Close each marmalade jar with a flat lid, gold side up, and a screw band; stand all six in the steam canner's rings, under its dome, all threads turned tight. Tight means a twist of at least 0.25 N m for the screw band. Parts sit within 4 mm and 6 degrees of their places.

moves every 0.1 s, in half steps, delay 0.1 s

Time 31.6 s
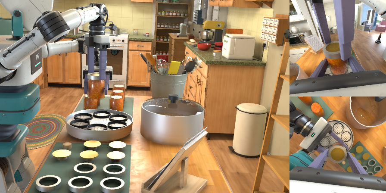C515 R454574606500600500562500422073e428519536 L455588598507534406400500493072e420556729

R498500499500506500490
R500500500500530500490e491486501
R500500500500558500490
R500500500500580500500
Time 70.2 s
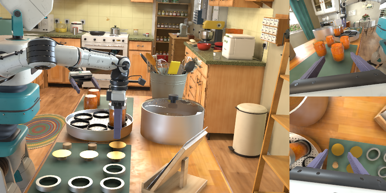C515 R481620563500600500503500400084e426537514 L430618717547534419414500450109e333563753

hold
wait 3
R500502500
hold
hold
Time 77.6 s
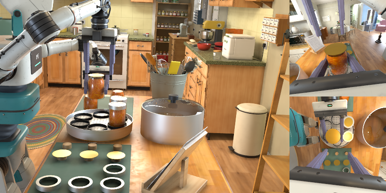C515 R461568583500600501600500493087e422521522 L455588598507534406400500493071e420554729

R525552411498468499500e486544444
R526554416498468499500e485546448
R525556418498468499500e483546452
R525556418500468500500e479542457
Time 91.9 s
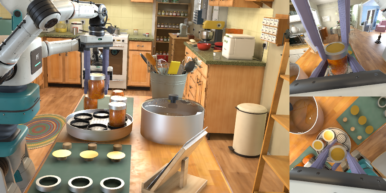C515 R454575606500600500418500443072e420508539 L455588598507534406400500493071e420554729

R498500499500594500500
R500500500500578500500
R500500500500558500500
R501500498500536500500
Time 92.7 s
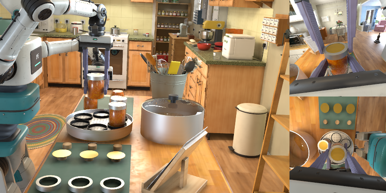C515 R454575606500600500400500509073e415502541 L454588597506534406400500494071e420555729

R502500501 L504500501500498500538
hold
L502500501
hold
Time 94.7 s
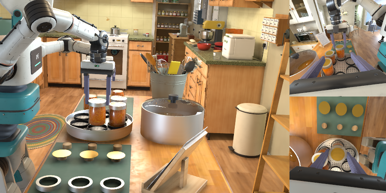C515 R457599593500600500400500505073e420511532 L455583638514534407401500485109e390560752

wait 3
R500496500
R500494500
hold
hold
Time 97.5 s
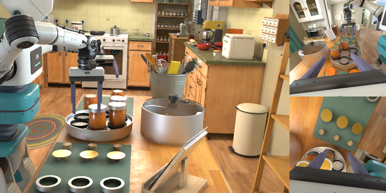C515 R448604572500600501404500472084e411523508 L457587674526534410404500473109e367562758

R467530427499466502500e452570438 L509512605500490500500
R467532427497466501500e446574443 L509514605500490500500
R467534427497468501500 L510524603499488502500
R468534429497468501500 L510538597501488503500
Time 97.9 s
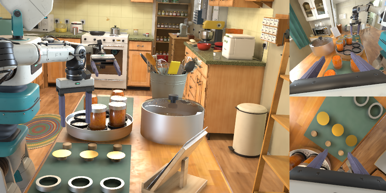C515 R440611554501600501417501445084e396544490 L459590701534534412407500464109e360562758

R470536434497468501500 L512558581502486501500
R474534442499470502500 L513580560500486500500
R479526457499478502500 L511590534500486500500
R488518474497488501500 L511590512502488501500
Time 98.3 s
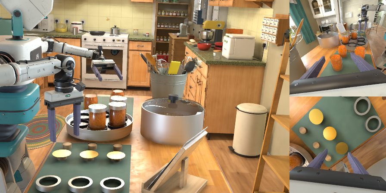C515 R434619540500600501432501427084e382558484 L461604717543534416411500455109e361563758

R496510488498494499500 L508570503502492501500
L504544499500494500500
R500500500 L501522498
hold
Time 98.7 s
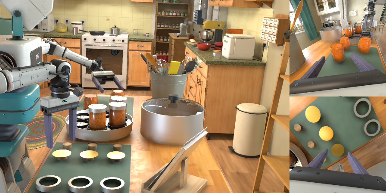C515 R433621538500600500435501424084e381559484 L462618718547534419414500450109e363565758

L501500498502500501500
hold
hold
hold
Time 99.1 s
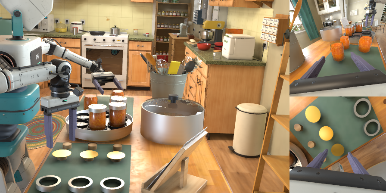C515 R433620538500600500435500424084e381559484 L462618717547534419414500450109e363565758

hold
hold
R503502499
hold
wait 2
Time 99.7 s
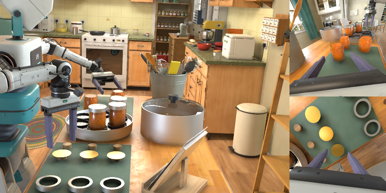C515 R433621537500600500435500424084e381559484 L462618717547534419414500450109e363565758

R497508501500500500497 L507504487500500500490
R497516501 L516512474
R500522500 L526518456
R500524500 L533524442
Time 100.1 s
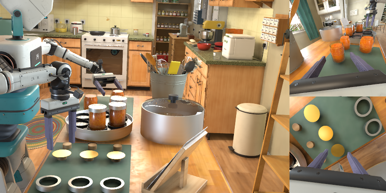C515 R433623538500600500435500424081e381559484 L465620713547534419414500450098e364565758

R500526500 L536526434e542506496
R500526500 L535526438
R500522500 L528518452
R500516500 L518514468
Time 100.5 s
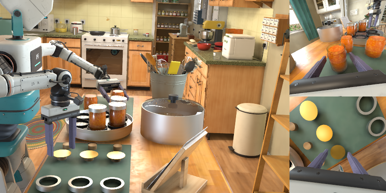C515 R433629538500600500435500424081e381560484 L473625699547534419413500450099e374568756

R500508500 L509506486
L503502497
hold
R500500500500500500460 L500500500500500500460
R500500500500500500460 L500500500500500500460
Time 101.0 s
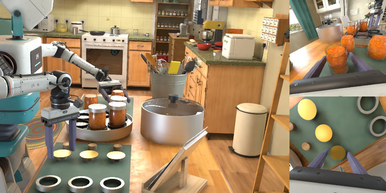C515 R433630538500600500435500424081e381560484 L474626697547534419414500450099e376568756

R500500500500500500460 L500500500500500500460
R500500500500500500460 L500500500500500500460
R500500500500500500490 L500500500500500500460
R500500500500500500490 L500500500500500500490
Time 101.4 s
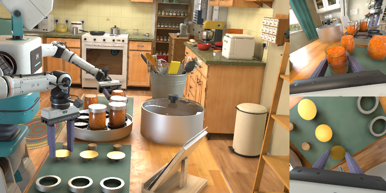C515 R433630538500600500435500424064e381560484 L474626697547534419413500450071e376568756

R500498500500500500490 L500498500500500500490
R500486500500496500500 L500486500500502500490
R499472502500490500500 L500466500
R502452507500484500500 L498434495500506500500
R505436515500478500500 L494412487500510500500
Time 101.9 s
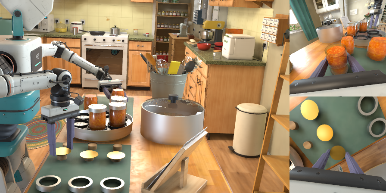C515 R433627538500600500437500422064e380560484 L474623697546534418413500451071e375567756

R510428527499474502500 L494404475500512500500
R512428538499472502500 L489406458498512499500
R514430550500472500500e556452522 L487420436498512499500
R517430555500472500500e557452525 L483436417498512499500
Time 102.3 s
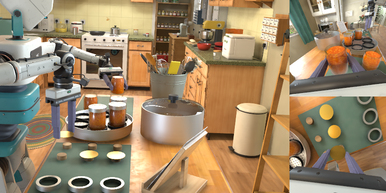C515 R435610545500600500456500410064e391550487 L472602689539535415409500459071e373563757

R518432557502470501500e554444532 L480450406499512497500
R518432557502470501500 L481462404501512498500
R518434557500472500500 L480468402500512500500
R520434558500472500500 L479474399497512501500
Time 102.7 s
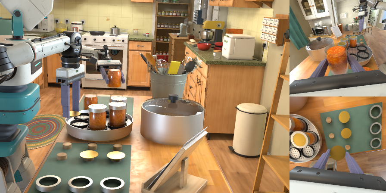C515 R439596556500600500475500403064e400540493 L469592671532535412406500466071e377562756

R519434560503470499500 L479480397498510499500
R517434559503470499500 L479486397500510500500
R519436560500472500500e534450554 L479490397500512500500e559476477
R520438562500470500500 L479496397500512500500e564472470
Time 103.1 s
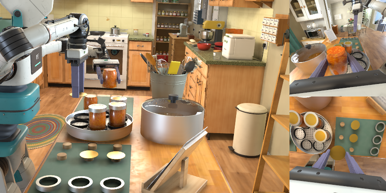C515 R443580571500600500500500400064e412526507 L464588645523534409403500476071e391559752

R523446568500470500500 L481498400500510500500e566482464
R523456572501470498500 L479498397500510500500e568486458
R524468576503470499500 L479498397498510499500e567488454
R524478576503470499500 L479500399498510499500e569486444
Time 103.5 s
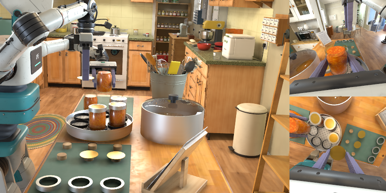C515 R448568587500600499523499403064e420518522 L459588622515534407401500484071e406555743

R523490574501472498500 L482500402500510500500
R522498569501476498500 L483498411500508500500
R517500553501482498500 L489498435501506498500
R511502534500488500500 L495498460501504498500
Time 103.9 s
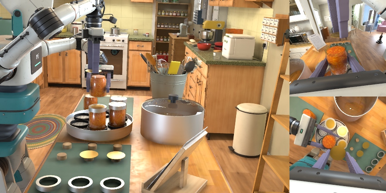C515 R453566602500600499542500409064e426516536 L455588601508534406400499492071e418552730

R505500517 L498498482
R501500504
R498500499503500499500
hold
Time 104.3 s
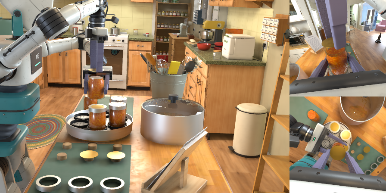C515 R454567606500600500546500411064e427517537 L454588598507534406400500493071e420551729

hold
R501512503
R501524504
R499526502
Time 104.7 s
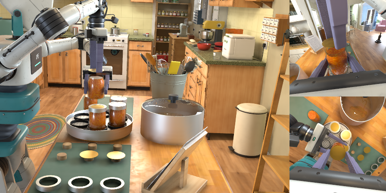C515 R454568606500600500546500411064e428518537 L454588598507534406400500493071e420551729

R498522499500500500520
R498512499
L500498500
R500502500
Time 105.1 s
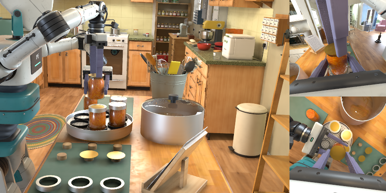C515 R454572606500600500546500411067e429519536 L454588598507535406400500493071e420551729

R500498500
R500484500
R498468495500498500503e489484502
R492466468500486500500
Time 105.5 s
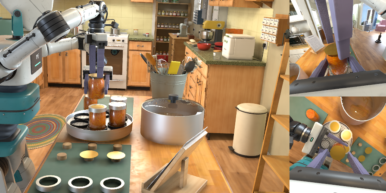C515 R454571606500600500546500411084e428518537 L455588598507534406400500493071e420551729

R487472434500474500500
R486490414500468500500
R484508407500464500500
R483526409498462499500e471536422
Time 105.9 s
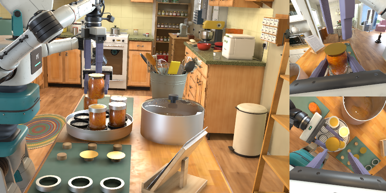C515 R451566591500600501563500422087e423522522 L455588598507534406400500493071e420551729

R484538414497462501500e467538427
R483546416497462501500
R485552418499462502500
R486554419500462500500
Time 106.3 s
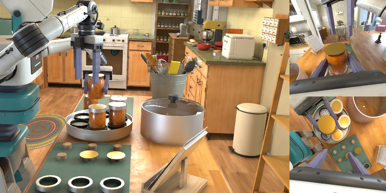C515 R448573574500600500581500441087e417529509 L455588598507534406400500493071e420551729

R486554419498462499500
R485554418498464499500
R484554420499464502500
R485554418499462502500
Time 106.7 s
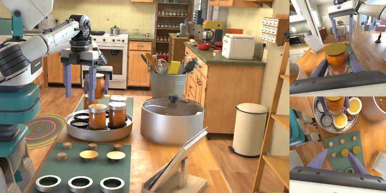C515 R445587553500600501595500470087e403545493 L455588598507534406400500493071e420551729

R485554418498462499500
R485554418498462499500
R485552418498462499500
R485550416498462499500
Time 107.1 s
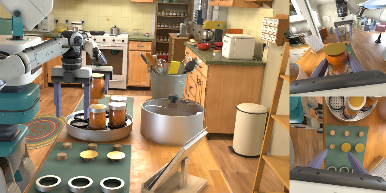C515 R442599535500600501600500499087e387556485 L455588598507534406400500493071e420551729

R485548416498462499500
R486546414500462500500
R484544414500462500500
R484542414498462499500e443526499
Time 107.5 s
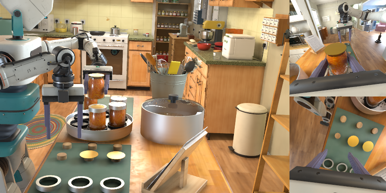C515 R439610516500600501596500528087e372562483 L455588598507534406400500493071e420551729

R484540414498460499500e450528503
R486538414498462499500e459520502
R486534421498466499500
R488524438498474499500
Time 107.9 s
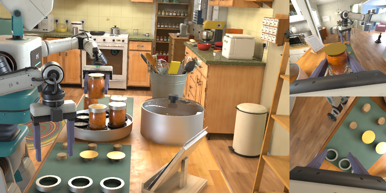C515 R436618499500600501586500551087e364566483 L455588598507534406400500493071e420551729

R494514462498484499500
R496506482498492499500
hold
hold
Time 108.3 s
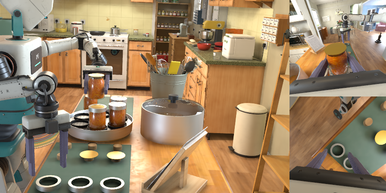C515 R434622490500600500578500563087e360567483 L455588598507534406400500493071e420551729

hold
R502514501
R502528501
R500538500
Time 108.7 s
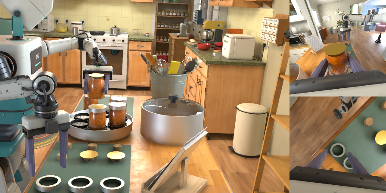C515 R434624490500600500578500563087e360567483 L455588598507534406400500493071e420551729

R500544500
R502540501
R500532500
R500516500
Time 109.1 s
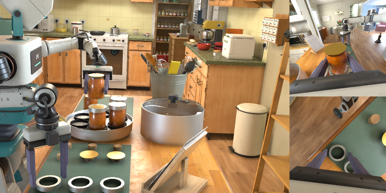C515 R435632490500600500578500563087e360567483 L455588598507534406400500493071e420551729

hold
R500500500
R500500500500500500460
R500500500500500500460
R500500500500500500460
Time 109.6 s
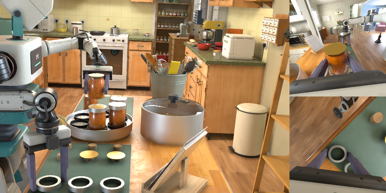C515 R435634490500600500578500563087e360567483 L455588598507534406400500493071e420551729

R500500500500500500460
R499500502500500500490
R499500502500500500490
R500496500500500500490
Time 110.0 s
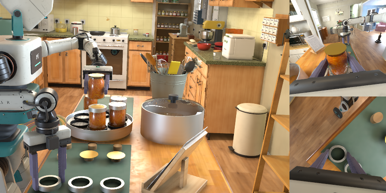C515 R435634490500600500578500563073e360567483 L455588598507534406400500493071e420551729

R500484500500496500500
R499468502500488500500
R501450515500478500500
R505438534500470500500
